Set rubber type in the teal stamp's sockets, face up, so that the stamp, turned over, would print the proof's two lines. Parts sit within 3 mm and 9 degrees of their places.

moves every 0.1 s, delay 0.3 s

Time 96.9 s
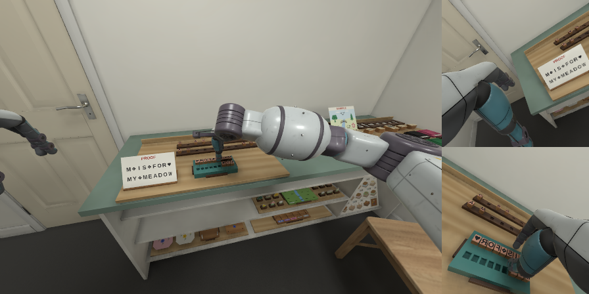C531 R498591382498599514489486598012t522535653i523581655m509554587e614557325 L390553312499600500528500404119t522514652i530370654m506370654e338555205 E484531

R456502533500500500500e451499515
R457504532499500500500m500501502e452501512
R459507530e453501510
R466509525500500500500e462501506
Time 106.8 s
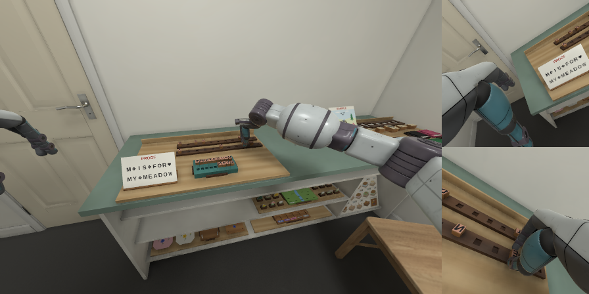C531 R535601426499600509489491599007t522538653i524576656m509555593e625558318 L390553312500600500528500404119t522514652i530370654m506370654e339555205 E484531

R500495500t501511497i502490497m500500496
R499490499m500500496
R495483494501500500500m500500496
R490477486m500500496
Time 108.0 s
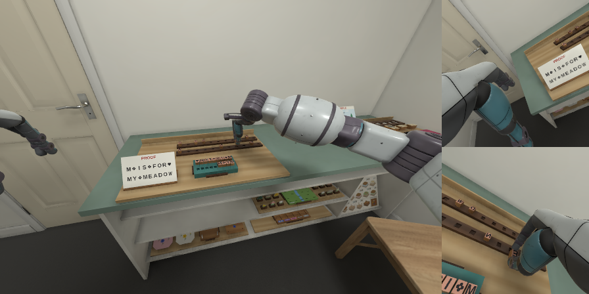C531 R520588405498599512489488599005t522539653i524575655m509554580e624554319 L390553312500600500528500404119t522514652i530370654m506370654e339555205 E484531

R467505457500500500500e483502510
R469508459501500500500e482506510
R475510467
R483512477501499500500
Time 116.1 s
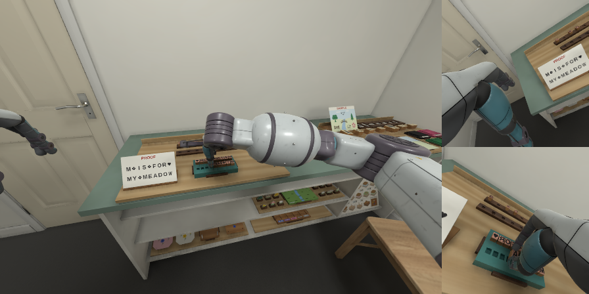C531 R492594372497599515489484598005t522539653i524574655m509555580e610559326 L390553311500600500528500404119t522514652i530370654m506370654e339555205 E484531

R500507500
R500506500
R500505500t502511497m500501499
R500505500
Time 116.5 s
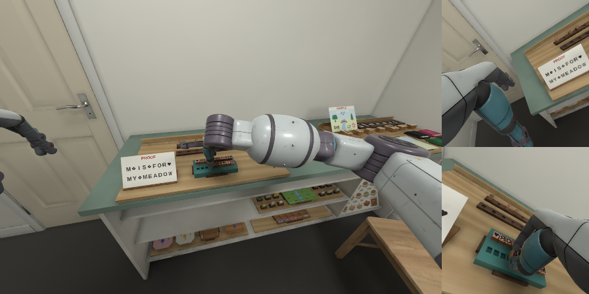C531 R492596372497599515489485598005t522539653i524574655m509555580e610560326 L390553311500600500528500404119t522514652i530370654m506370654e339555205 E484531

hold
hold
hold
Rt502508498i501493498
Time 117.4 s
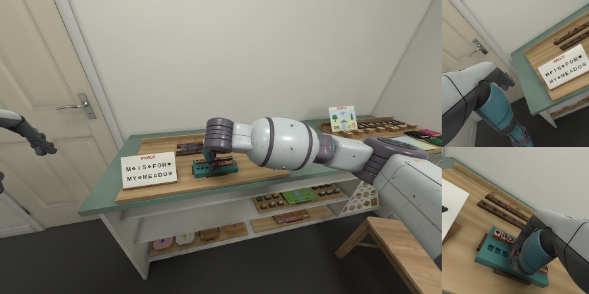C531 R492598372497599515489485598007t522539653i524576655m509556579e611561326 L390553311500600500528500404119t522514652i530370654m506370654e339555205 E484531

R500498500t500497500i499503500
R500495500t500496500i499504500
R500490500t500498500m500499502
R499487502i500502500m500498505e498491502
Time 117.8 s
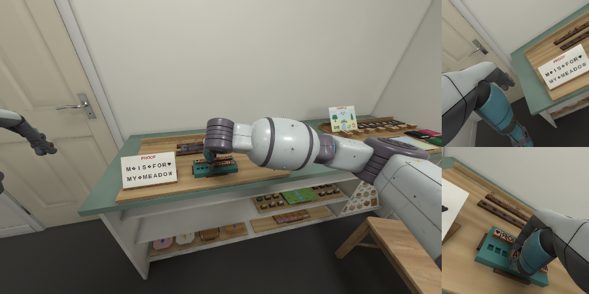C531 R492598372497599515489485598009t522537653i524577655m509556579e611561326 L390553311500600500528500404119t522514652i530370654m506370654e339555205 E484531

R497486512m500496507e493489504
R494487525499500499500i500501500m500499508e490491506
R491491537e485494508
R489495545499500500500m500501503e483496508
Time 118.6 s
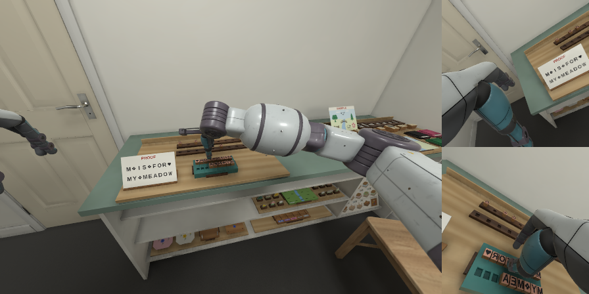C531 R488591389498599513489487598013t521535653i523581655m509554589e602556330 L390553312499600500528500404119t522514652i530370654m506370654e339555205 E484531

R489502549500500500500e472499509
R488503549500500500500m500501502e472499508
R488505548500500500500m500500501e469499508
R489507544500500500500e470500507
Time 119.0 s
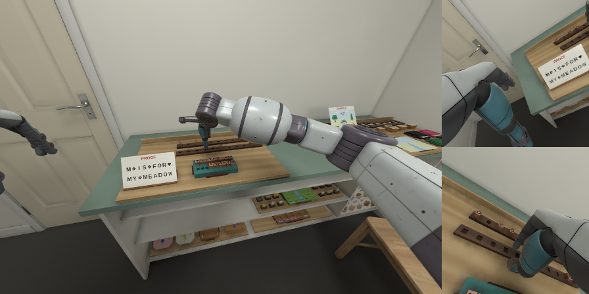C531 R484590406499599511489489599013t521535653i523582655m509554591e594555333 L390553312499600500528500404119t522514652i530370654m506370654e339555205 E484531

R492508535500500500500e475501505
R495511525
R497513513
R499516505
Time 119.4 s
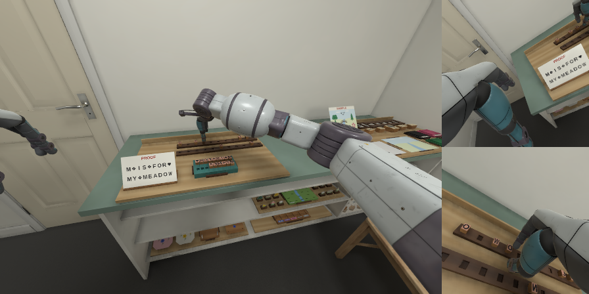C531 R479592425499600509489491599013t521535653i523582655m508554593e581554336 L390553312499600500528500404119t522514652i530370654m506370654e339555205 E484531

R500516501
R500515500
R500509499
hold
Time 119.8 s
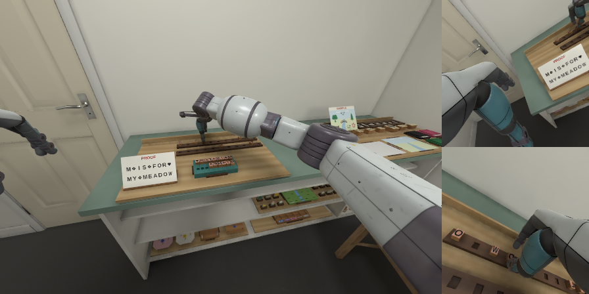C531 R478597432499600508489491599013t521535653i523582655m508554593e576557337 L390553312499600500528500404119t522514652i530370654m506370654e339555205 E484531

hold
R500500500
Rt500501500i500498500
Rt500504500i501495500
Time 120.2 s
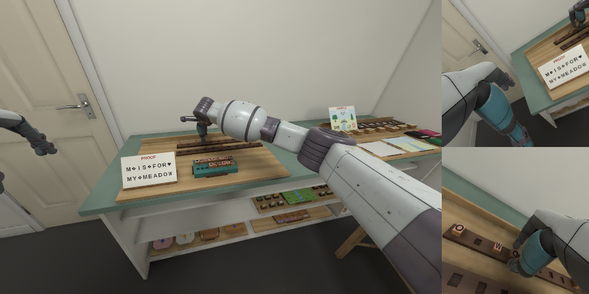C531 R478601432499600509489491599013t521535653i523582655m508554593e577559337 L390553312500600500528500404119t522514652i530370654m506370654e339555205 E484531

Ri501495500
Rt500504500i501494500
Rt500503500i500495500
Rt499500500i500498499
Rt500504499i500495498m500500498
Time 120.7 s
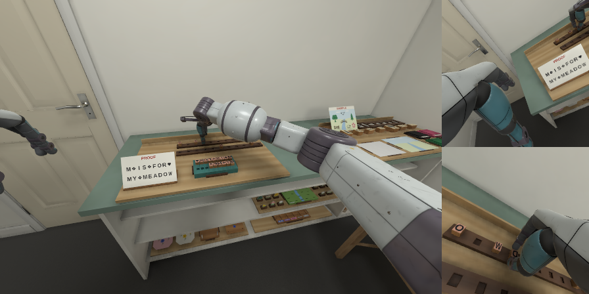C531 R478601432499600509489491599007t522538653i524577655m508554593e577559337 L390553312500600500528500404119t522514652i530370654m506370654e339555205 E484531

Rt501508498i501492497m500499496
R500499500t501511497i501491497
R500496500m500500496
R500490499m500500496
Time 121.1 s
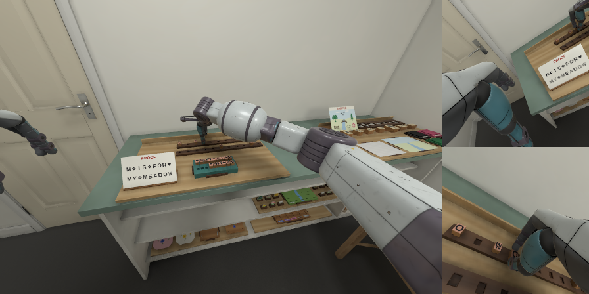C531 R478601432499600509489491599006t521538653i524575654m508554591e577559337 L390553312500600500528500404119t522514652i530370654m506370654e339555205 E484531

R501483493i501491498m500500496e506489500
R502477485m500500496
R505476471501500501500
R507480458m500500496
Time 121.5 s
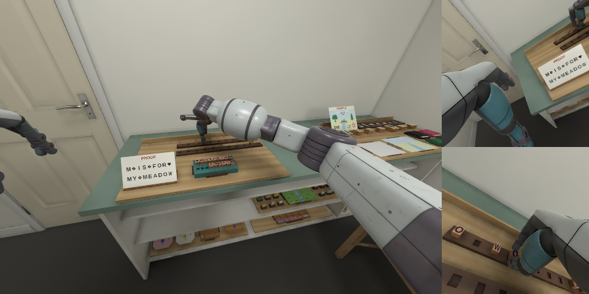C531 R478598432499600509489491599005t521539653i524575654m508554587e577558337 L390553312500600500528500404119t522514652i530370654m506370654e339555205 E484531

R509487450501500500500e531498493
R509492448501500500500m500500496e529497493
R509496447e528499492
R509498447500500500500m500501498e524502492
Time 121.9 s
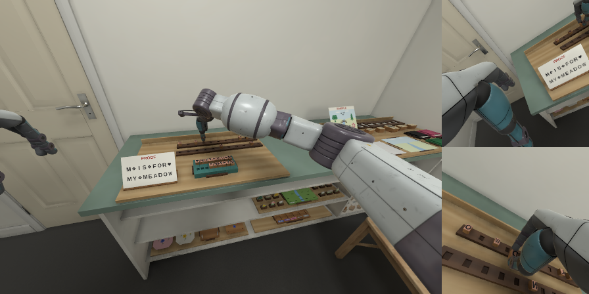C531 R480589416498599512489488599005t521539653i524575655m509554582e588555335 L390553312500600500528500404119t522514652i530370654m506370654e338555205 E484531

R508501447500500500500e522504492
R508503447500500500500e519503493
R508506448e518504493
R508508452500500500500e513503494
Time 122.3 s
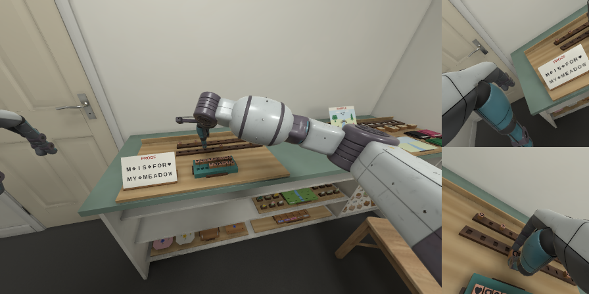C531 R483588397497599514489486598005t521539653i524575655m509555579e596555333 L390553312500600500528500404119t522514652i530370654m506370654e339555205 E484531

R506511461
R505512473500500499500
R502511486
R500509495
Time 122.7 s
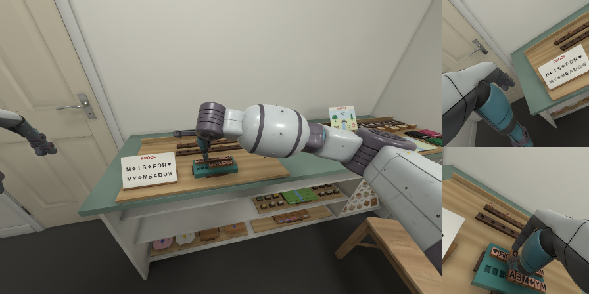C531 R487590377497599516489484598005t521539653i524575655m509555579e604556329 L390553312500600500528500404119t522514652i530370654m506370654e338555205 E484531

hold
R500502501
hold
hold
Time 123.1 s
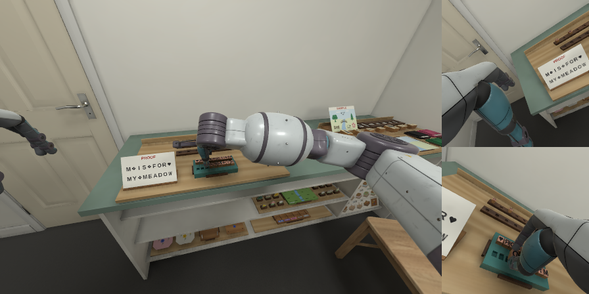C531 R487594371498599516489484598005t521539653i524575655m509555579e606559328 L390553311500600500528500404119t522514652i530370654m506370654e339555205 E484531

R500503500
R500506500
R500508500
R500506500
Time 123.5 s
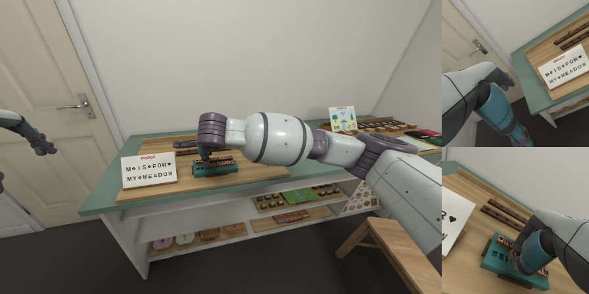C531 R488594372498599515489484598005t521539653i524575655m509555579e606559328 L390553312500600500528500404119t522514652i530370654m506370654e339555205 E484531

R500505500
R500504500
R500503500
hold
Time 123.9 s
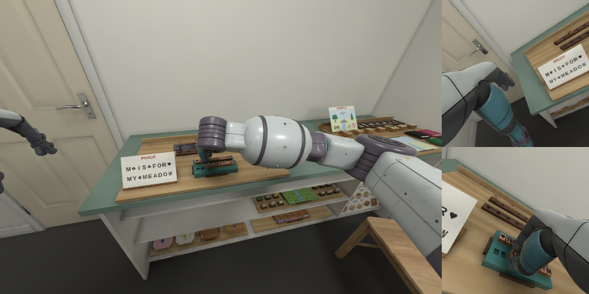C531 R488597372498599515489485598005t521539653i524575655m509555579e606560328 L390553311500600500528500404119t522514652i530370654m506370654e339555205 E484531

hold
hold
R500500499t501505499i501495499
R500500498t500499500i500499500
Ri500501500
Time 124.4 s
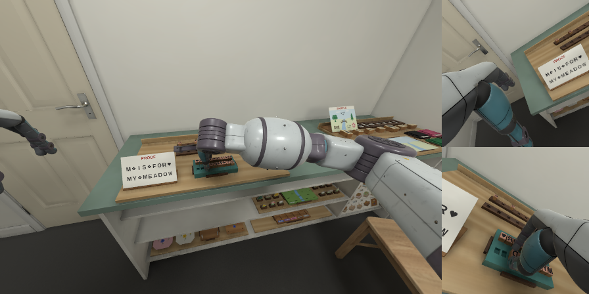C531 R488598372498599515489484598005t521539653i524575655m509555579e606561328 L390553311500600500528500404119t522514652i530370654m506370654e339555205 E484531

Rt500499500
Rt500499500i500501500
Ri500501500
R501498500t500496500i499504500
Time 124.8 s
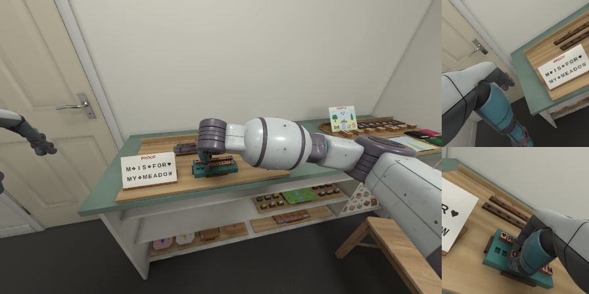C531 R488598371498599515489484598008t521538653i524576655m509555579e606561328 L390553311500600500528500404119t522514652i530370654m506370654e339555205 E484531

R501496500t500497500
R500491500i499504500m500500502
R498487502t501500500m500499506e498491502
R491485512m500499505e489488506
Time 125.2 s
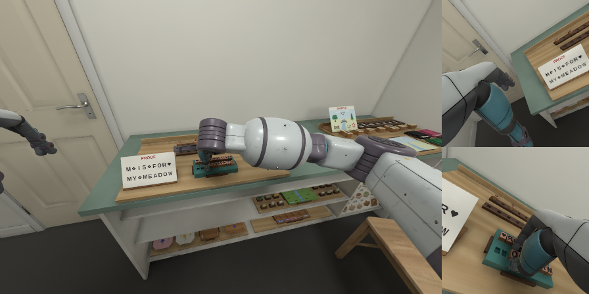C531 R488597371498599515489485598011t521535653i523579655m509555579e606561328 L390553311500600500528500404119t522514652i530370654m506370654e339555205 E484531

R482486523499500500500m500500508
R473492534
R468494541499500500500m500501505e464496513
R466497543499500500500m500500503e461495513
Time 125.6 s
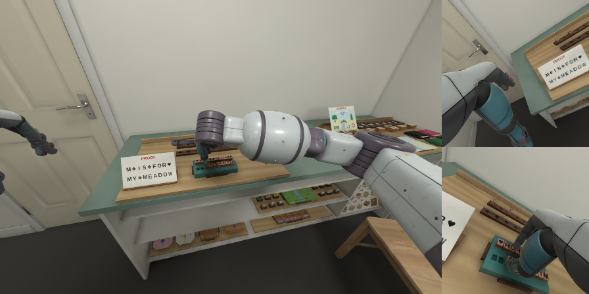C531 R484592376498599515489485598013t522535653i523582655m509554585e602558330 L390553312499600500528500404119t522514652i530370654m506370654e338555205 E484531

R466497543m500500503e461496511
R466500544500500500500m500500503e459498510
R466500545500500500500e456496509
R466502544500500500500e456497507
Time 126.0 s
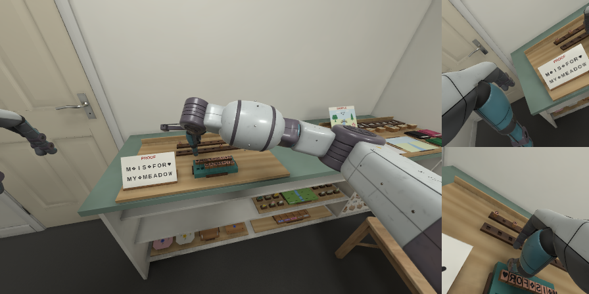C531 R471590393498599512489488599013t522535653i523582655m509554591e586556335 L390553312499600500528500404119t522514652i530370654m506370654e339555205 E484531

R466502543500500500500e455497505
R467505542e455498503
R469507540500500501500e454498502
R475509533500500501500
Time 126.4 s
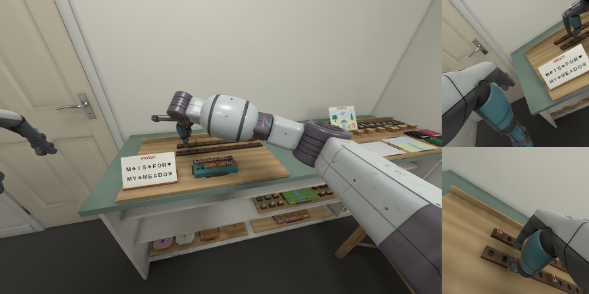C531 R459590408499599510489490599013t522535653i523582655m509554592e572555338 L390553312499600500528500404119t522514652i530370654m506370654e339555205 E484531

R482511524
R490513513501500500500
R497515505
R500516501
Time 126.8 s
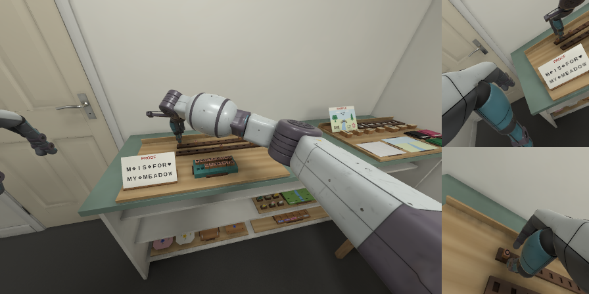C531 R447594423499600508489492599013t522535653i523582655m509554592e554553339 L390553312499600500528500404119t522514652i530370654m506370654e339555205 E484531

R501516501
R500510500
R500503500
hold
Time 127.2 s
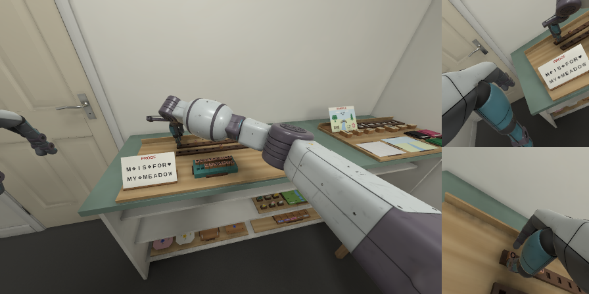C531 R445600425499600508489492599013t522535653i523582655m509554592e549556338 L390553312499600500528500404119t522514652i530370654m506370654e338555205 E484531

hold
Rt500501500i501496499
Rt500504500i501493499
Ri501494500
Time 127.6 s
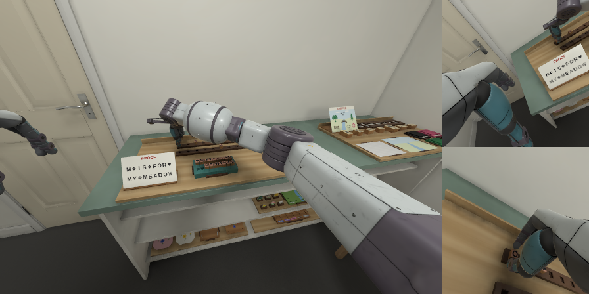C531 R445601425499600509489491599013t522535653i523582655m509554592e549558338 L390553312500600500528500404119t522514652i530370654m506370654e338555205 E484531

Rt499504500i500496500
Rt499500500i500501500
Rt500502499i500497499
Rt501506498i501493498m500500496
Rt501509498i501490497
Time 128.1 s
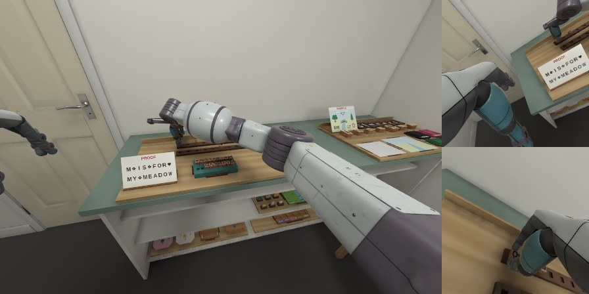C531 R445601425499600509489491599007t521538653i524576655m509554592e549558338 L390553312500600500528500404119t522514652i530370654m506370654e339555205 E484531

Rm500500496
R500496500t501509498m500500496
R501490499i501491498m500500496
R505481493m500500496e511490501
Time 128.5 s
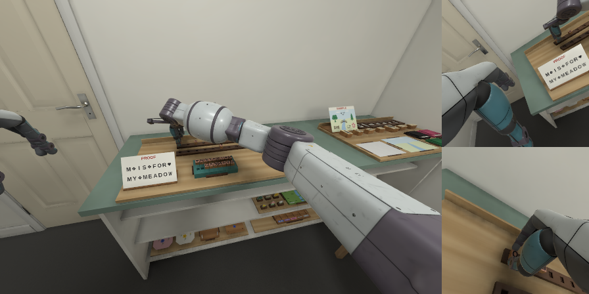C531 R445601425499600509489491599006t521539653i524575654m509555590e549558338 L390553312500600500528500404119t522514652i530370654m506370654e339555205 E484531

R510476485501500500500m500500496e519488502
R519476473e534492501
R526482462501500500500m500500496e543497500
R531488456501500501500e549500498
